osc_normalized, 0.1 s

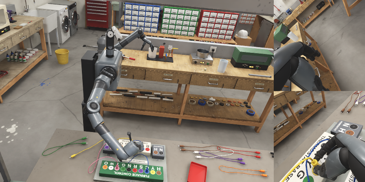R 312 -489 84, -45 57 -69, 88 40 -24, 1, tips 14 34 124, 24 58 125, 6 45 63, -14 43 57. L 332 635 359, 0 0 -100, -100 0 0, 96, tips 17 13 122, 29 -106 123, 6 -107 125, -18 -107 121. Base. Camera 338 -1538 1185, -3 85 -53, 99 8 8

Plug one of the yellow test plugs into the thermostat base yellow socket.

[-0.008, 0.007, -0.010, -0.003, 0.003, 0.000, 1.00, 0.000, 0.000, 0.000, 0.000, 0.000, 0.000, 0.000, 0.000, 0.000, 0.000, 0.000, 0.000, 0.000, 0.000, 0.000, 0.000, 0.000, 0.000, -1.00, 0.000, 0.000, 0.000, 0.000, 0.000, 0.000, 0.000, 0.000, 0.000, 0.000, 0.000, 0.000, 0.000, 0.000, 0.000]
